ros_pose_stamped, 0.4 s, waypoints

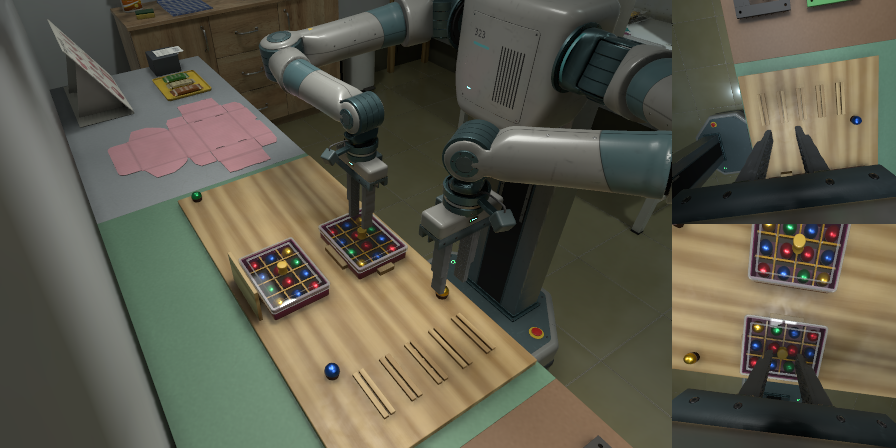R 494 4 109, 1 0 -100, 0 -100 0, 42. L 511 308 182, 0 0 -100, 100 0 0, 41. Base. Camera 965 698 791, -39 -66 -64, -85 53 -3
right_pose: {position: {x: 0.4943, y: 0.0040, z: 0.1090}, orientation: {x: 1.000, y: -0.001, z: 0.003, w: 0.000}}
right_gripper: {position: 0.0416}
left_pose: {position: {x: 0.5111, y: 0.3080, z: 0.1821}, orientation: {x: 0.706, y: 0.708, z: 0.001, w: 0.001}}
left_gripper: {position: 0.0415}
base: {forward: 0.0000, left: 0.0000, turn_left: 0.000}

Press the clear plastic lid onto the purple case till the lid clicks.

right_pose: {position: {x: 0.5106, y: -0.0227, z: 0.1809}, orientation: {x: 1.000, y: -0.001, z: 0.002, w: 0.002}}
left_pose: {position: {x: 0.5108, y: 0.3080, z: 0.1824}, orientation: {x: 0.706, y: 0.708, z: 0.002, w: 0.000}}
base: {forward: 0.0002, left: 0.0000, turn_left: 0.000}
